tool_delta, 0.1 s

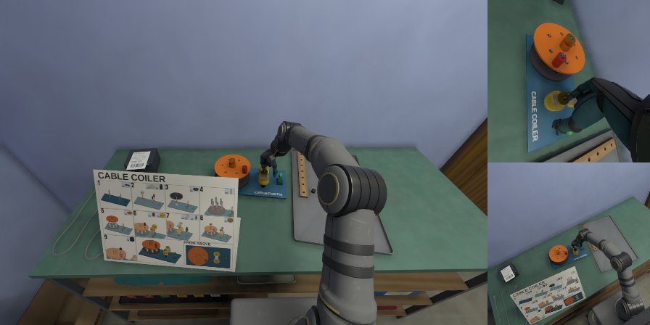R 102 566 565, 15 97 -21, -57 25 78, 30, tips 13 11 105, 13 70 106, 5 37 62. Base. Camera 674, 0 68 74, 100 0 0

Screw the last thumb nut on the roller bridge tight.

R496485504500500500498t500500500i500496500m501500500 B500500500
